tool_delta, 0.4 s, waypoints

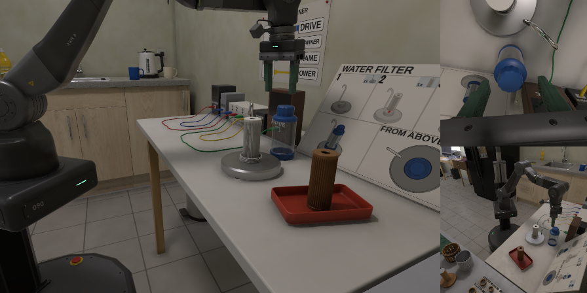R 163 62 714, 6 100 6, -66 -1 75, 68. Camera 1033, 0 31 95, 100 -1 0

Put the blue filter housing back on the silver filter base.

R477491512499510461500
